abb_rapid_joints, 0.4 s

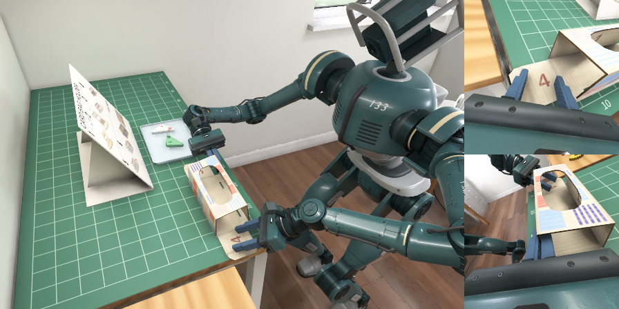R joints 36 36 -22 87 -72 84 -57, 490 -143 52, -2 92 -38, 99 -4 -14, 2. L joints 91 48 -112 114 -156 33 73, 544 101 18, 70 -46 -55, -55 -84 0, 49. Torso joints 265. Base. Camera 818 569 698, -37 -71 -60, -89 45 3
T_ROB_R: MoveAbsJ [36.2,36.3,-22.4,87.1,-71.7,83.6,-57.3], vmax, fine, tool0;
T_ROB_R: g_MoveTo 2.2;
T_ROB_L: MoveAbsJ [90.6,48.0,-111.6,113.6,-156.2,33.1,73.1], vmax, fine, tool0;
T_ROB_L: g_MoveTo 48.7;
Set_torso [265.1];
Set_base [0.0,0.0,0.0];

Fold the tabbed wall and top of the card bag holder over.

T_ROB_R: MoveAbsJ [34.8,36.0,-21.4,87.3,-72.0,82.4,-62.2], vmax, fine, tool0;
T_ROB_R: g_MoveTo 0.5;
T_ROB_L: MoveAbsJ [90.4,47.4,-112.3,112.9,-155.5,33.4,72.8], vmax, fine, tool0;
Set_base [0.0,-0.1,0.0];
